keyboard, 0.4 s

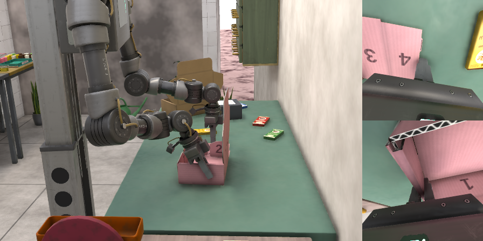R 69 613 1336, 45 89 -8, 17 0 99, 9. L 110 641 1734, 0 100 0, 27 0 96, 0. Base. Camera 654, -1 30 95, 100 4 0

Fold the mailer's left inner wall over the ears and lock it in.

R> x9 L> a2 r4 s1 k3 l10
